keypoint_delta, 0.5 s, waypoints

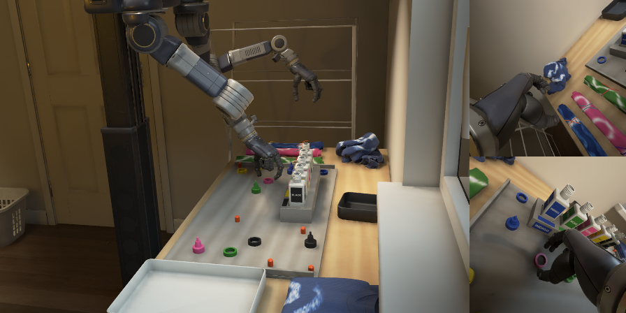R 82 634 1692, 0 100 0, 89 0 -46, 50, tips 15 14 125, 24 79 126, 6 79 125, -10 40 66, -22 39 60. L 258 446 2019, 0 100 0, -89 0 47, 60, tips 15 -9 124, 24 -84 125, 7 -84 125, -10 -40 66, -22 -39 60. Base. Camera 674, -2 32 95, 100 5 0

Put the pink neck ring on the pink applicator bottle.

R500519501496500502504500498t500500500i500500500m500500500r500500500l500501499 L500500499496500502504500499t500500500i500500500m499500500r500500500l501500500 B500500500
